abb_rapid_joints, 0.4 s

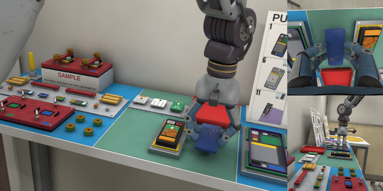R joints 31 31 110 0 39 -121, 752 -269 38, 0 0 -100, 0 100 0, 42, tips 18 -28 146, 18 30 146, -18 29 146, -18 -28 146. Torso joints 336. Camera 141 -288 391, 87 26 -41, 31 -95 6
MoveAbsJ [31.2,31.4,109.8,0.3,39.0,-121.4], vmax, fine, tool0;
g_MoveTo 41.7;
Set_thumb [18.5,-28.2,146.0];
Set_index [18.4,29.5,146.2];
Set_middle [-18.4,29.4,146.2];
Set_ring [-18.4,-28.3,146.2];
Set_torso [335.8];

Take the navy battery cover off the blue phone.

MoveAbsJ [31.6,33.9,109.8,0.0,36.3,-121.6], vmax, fine, tool0;
g_MoveTo 26.4;
Set_thumb [18.5,-10.2,141.0];
Set_index [18.4,3.4,137.2];
Set_middle [-18.4,3.4,137.2];
Set_ring [-18.4,-2.3,137.2];
